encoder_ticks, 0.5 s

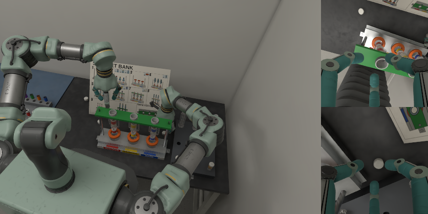R joints 90 23 -106 77 -112 87 -101, 574 -129 60, 0 1 -100, 64 -77 0, 44, tips 0 -30 146, 26 15 146, -26 15 146. L joints 111 30 -95 106 -106 110 7, 455 112 280, 0 0 -100, 85 -53 0, 44, tips 0 30 146, 26 -15 146, -26 -15 147. Torso joints 342. Base. Camera -136 -253 1008, 66 14 -74, 32 -94 10
3067,2304,838,2928,771,3040,902,44,0,-30,146,26,15,146,-26,15,146,3316,2390,969,3249,838,3304,2130,44,0,30,146,26,-15,146,-26,-15,147,342,0,0,2048

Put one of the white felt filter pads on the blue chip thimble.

3066,2304,838,2927,770,3037,902,43,0,-30,146,25,15,146,-26,15,146,3304,2434,960,3217,808,3326,2316,44,0,30,147,25,-14,146,-26,-15,147,342,0,0,2048
